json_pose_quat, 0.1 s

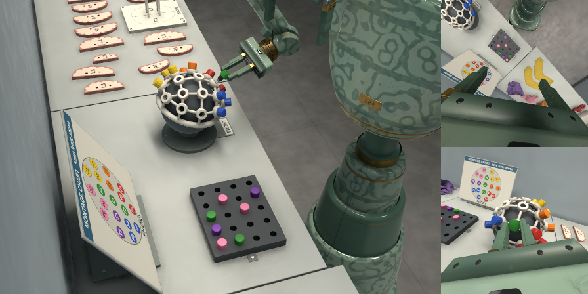R 175 -428 1009, 94 -26 -20, -17 -91 39, 23. L 405 -74 1413, 0 0 -100, 0 100 0, 110. Base. Camera 1180 427 1959, -55 -48 -69, -67 74 2
{"right": {"position": [0.175, -0.428, 1.009], "rotation": [0.211, 0.773, 0.052, 0.596], "gripper": 0.023}, "left": {"position": [0.405, -0.074, 1.413], "rotation": [0.000, 0.000, -1.000, 0.000], "gripper": 0.110}, "base": [0.000, 0.000, 0.000]}

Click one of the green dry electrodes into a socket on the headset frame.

{"right": {"position": [0.184, -0.434, 1.000], "rotation": [0.211, 0.774, 0.052, 0.595], "gripper": 0.012}}
